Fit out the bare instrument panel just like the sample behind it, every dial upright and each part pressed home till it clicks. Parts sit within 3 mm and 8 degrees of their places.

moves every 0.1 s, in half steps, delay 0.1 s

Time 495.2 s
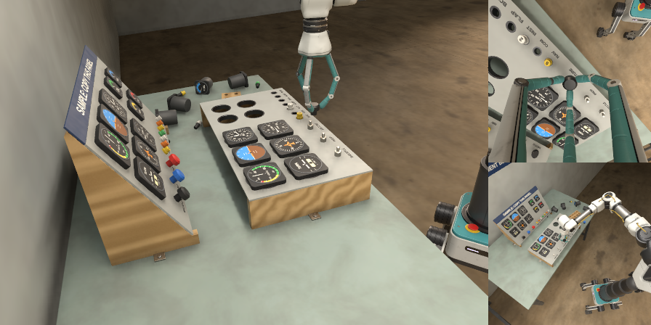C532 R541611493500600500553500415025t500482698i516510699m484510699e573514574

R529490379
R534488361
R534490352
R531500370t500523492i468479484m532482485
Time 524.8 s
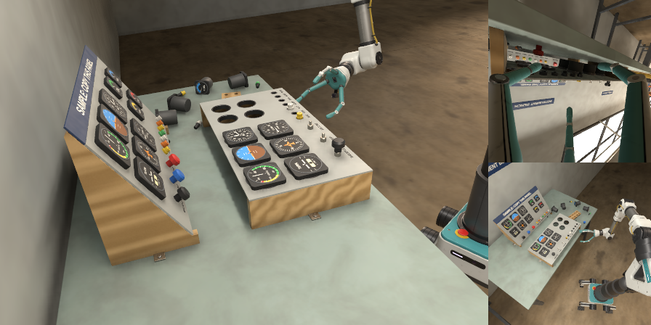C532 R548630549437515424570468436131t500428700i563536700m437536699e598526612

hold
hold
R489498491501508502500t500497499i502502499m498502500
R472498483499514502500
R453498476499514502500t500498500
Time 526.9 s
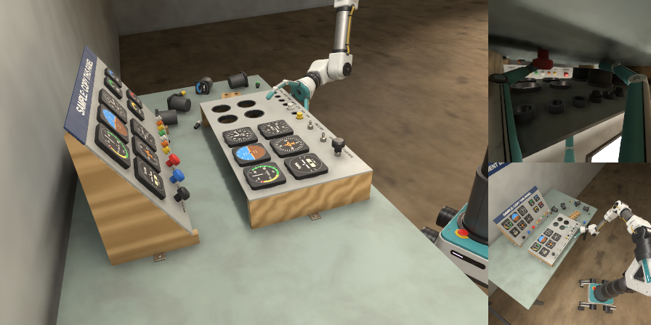C532 R514634532435524428560457433130t500427700i562535700m438536700e593532604

R535500513498476499500t500499500i502501500m498501500
R538500510498478499500
R538496510499480498500t500499499i502501499m498501499
R540496509499480498500
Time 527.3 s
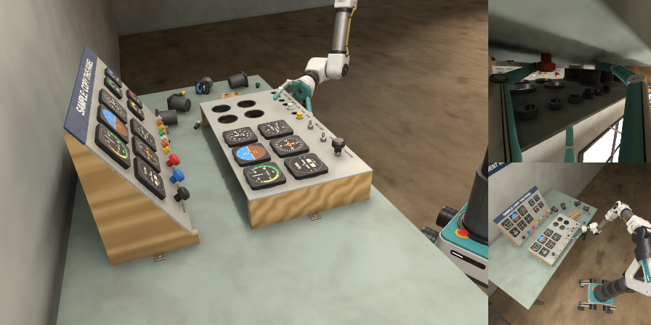C532 R519635533445523420567455441133t500427700i563536700m437536700e594532604

R540496509499482498500t500501500
R540496507500480500500
R538498508500480500500t500502500i498499500m501499500
R538498510500480500500t500501500i499500500
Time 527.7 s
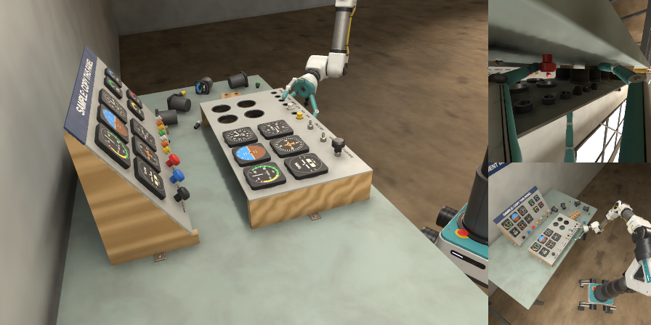C532 R526635535454524414573455449131t500428699i562536699m438536699e594531605

R538498510499480498500i499499500
R540496507499482498500t500501500
R540496507499482498500i498499500m501499500
R540496507499482498500i499500500
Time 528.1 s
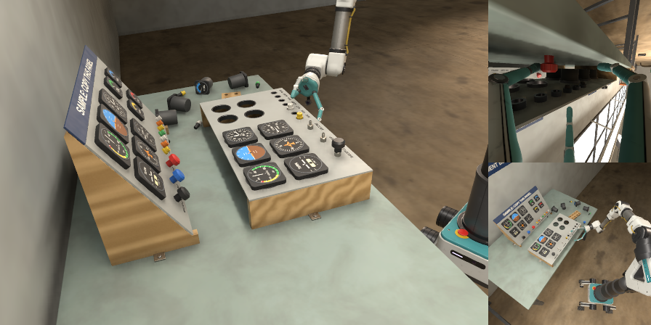C532 R532635536464524410577454457128t500429699i561535699m439535699e595531606

R540496507500482500500t500501500i498499500m501500500
R540496507500482500500i499500500m501500500
R538498508500482500500t500501500i498499500m502499500
R535496506499484498500t500501500i500500501m501499500
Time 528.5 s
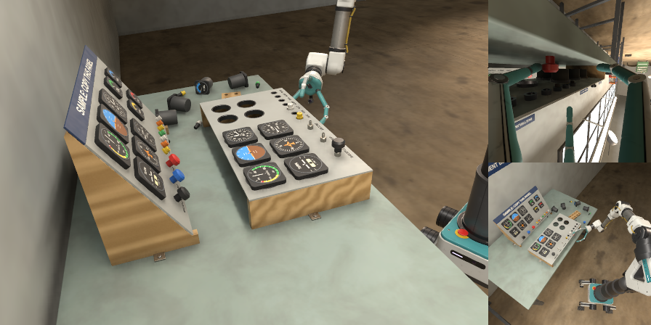C532 R539635537473524407581454464126t500430699i559534699m440535699e595531606

R530498504499486498500
R526496503500488500500
R522498504500488500500t500502500m502499500
R520496503500490500500t500501500m501500500
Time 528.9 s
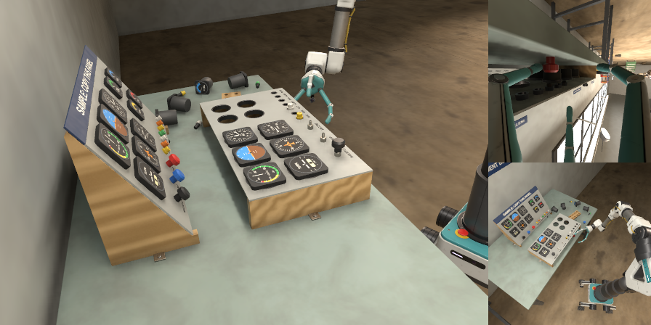C532 R543635538480524405583453471125t500431699i560535700m441534699e595532606

R520496503500492500500
R517496501500492500500
R517498501500492500500t500501500i499499499
R517498501500492500500
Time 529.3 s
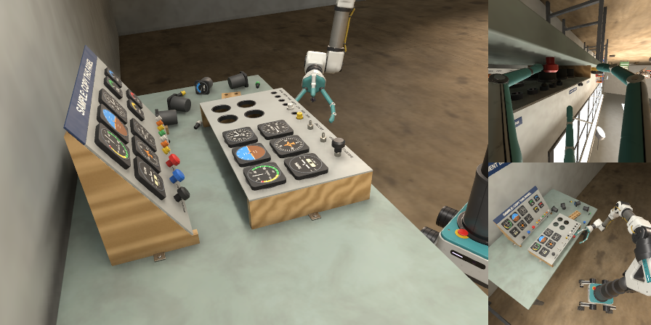C532 R546635538485524404584453475123t500432699i559534700m441534699e595532606

R517496501500492500500
hold
R507494502
R497480503
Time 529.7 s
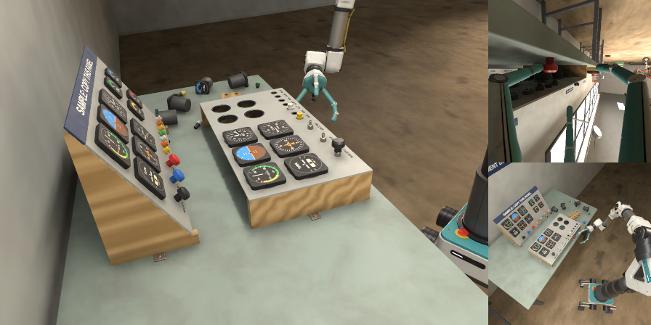C532 R548635538488524404585453477122t500432699i559534699m441534699e595532606

R492466507
R503454516
R521454527
R537462535
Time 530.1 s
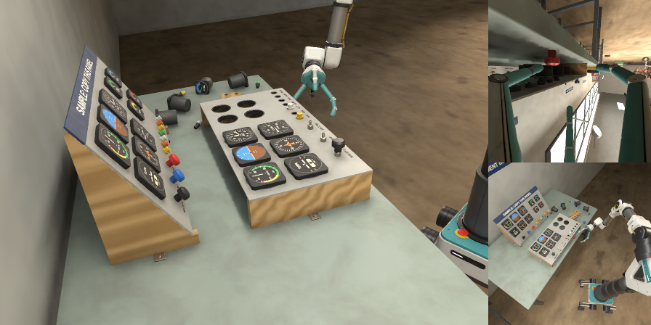C532 R548629541488524404585453477122t500432699i559534699m441534699e595526609

R546472535
R537482527
R525490515
R514492506
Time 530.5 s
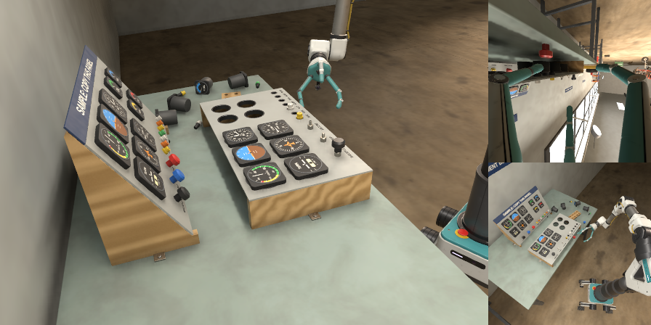C532 R554626546488525404585453477122t500432699i559534699m441534699e596521611

R509496502
hold
hold
hold
B500501499
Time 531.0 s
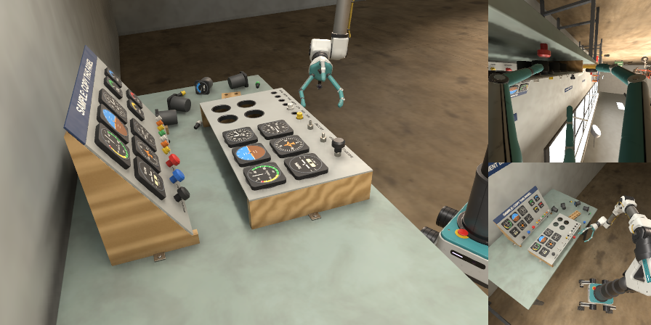C532 R554626546488524404585453478122t500432699i559534699m441534699e596521612

R502496499 B503507492
B508520479
B513535464
B517547452
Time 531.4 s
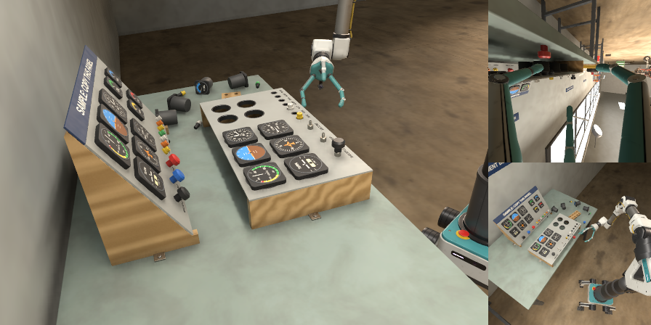C532 R557627548484524404584452474122t500432699i559534699m441534699e605520610

B520554446
B521555444
B520550447
B517541455
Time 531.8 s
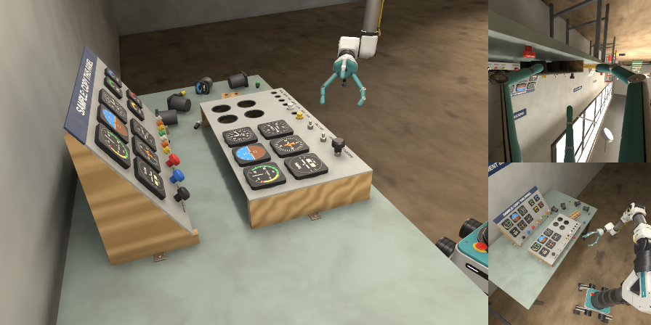C532 R574625545469525408579453461122t500432699i559534699m441534699e630519601

B512528468
B506514483
hold
hold
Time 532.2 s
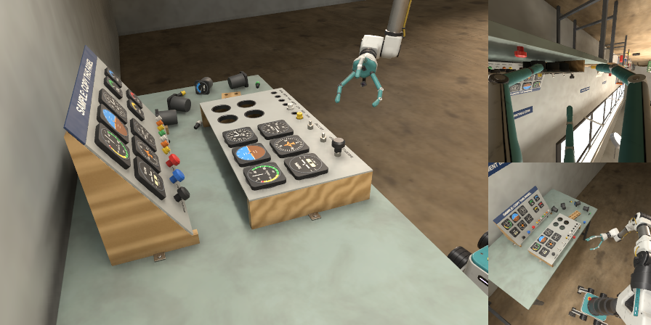C532 R582625544462525411576453454122t500432699i559534699m441534699e639522597

hold
hold
hold
hold
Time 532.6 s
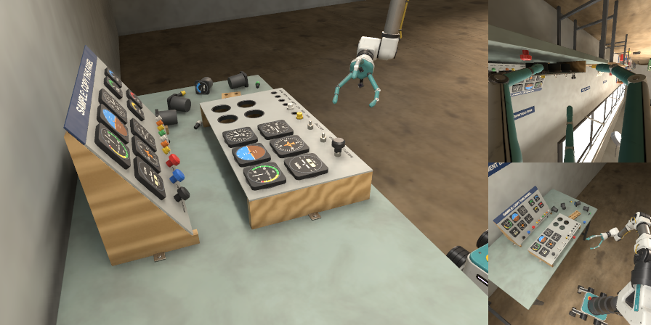C532 R580627547462524411576452455122t500432699i559534699m441534699e639521597

hold
hold
hold
hold
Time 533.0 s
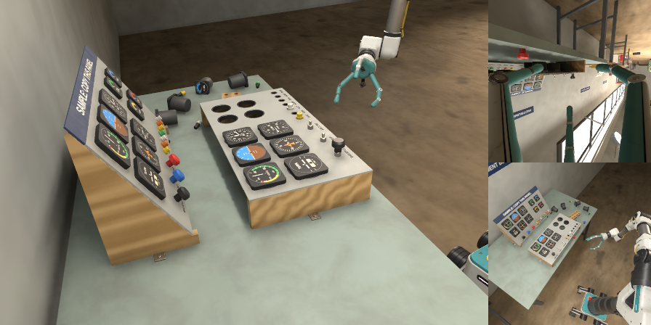C532 R581626545462524411576453455122t500432699i559534699m441534699e639521597

R487484519502508487500t500501500i498499500m501499500 B500500500
R470470538504518472500t500508501i490494501m510494501
R451458552505530455500t500503500i497499500m502499500
R438460552505538446500t500505500i496498500m504498500
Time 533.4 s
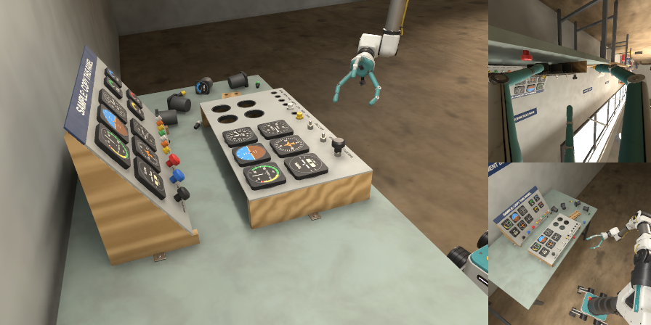C532 R578624549459529413569447450110t500437700i553530700m447531700e639514599

R431466541504544443500t500504500i498499500m503498500
R430474533504548443500t500505500i496497500
R435480521504544449500t500505500i496498500m504498500
R444486514504540455500t500508500i489494500m511494500
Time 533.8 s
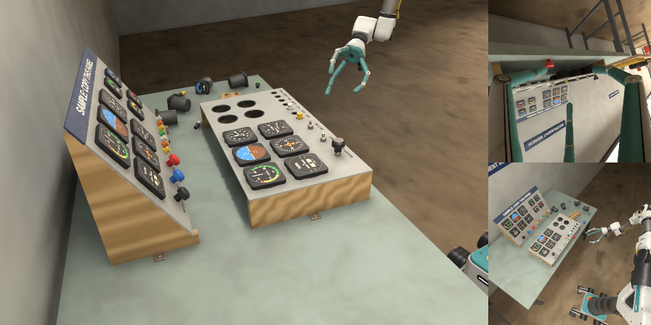C532 R566620557452545425535431436103t500442700i550529699m450529700e640501601

R448488507504538457500t500502500i498499500m501499500
R447490505504540457500t500504500i497498500m503498500
R444490500505544453500t500504500i495497500m505497500
R443492496504550449500t500514499i482489498m519489498
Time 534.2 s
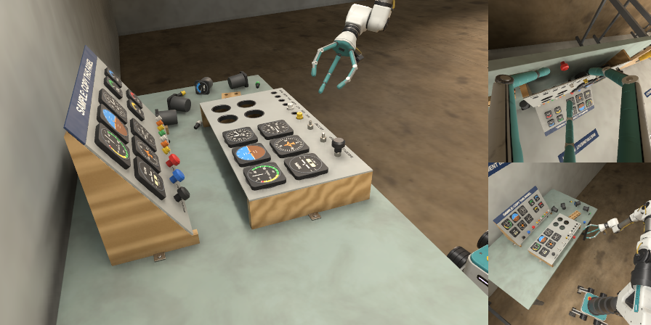C532 R557620559450559437502428431090t500448700i544526699m455526700e640496601

R449490488504554449500t500503500i498499500m502499500
R459492483504554451500t500505500i496498500m504498500
R478492473505548461500t500500501i505503501m496503501
R493494469504542470500t500502500i499499500m502499500
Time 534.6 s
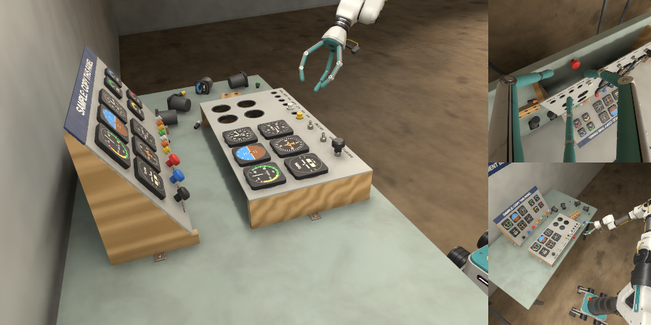C532 R548620559453574453463435434070t500457699i535520699m464521700e640493601

R502498466504536478500t500503500i497498500m504498500
R506504465503532482500t500508498i490494498m510494498
R510510464504528486500t500501500i500500501m499500500
R510514464502528487500t500500501i500500501m499500501
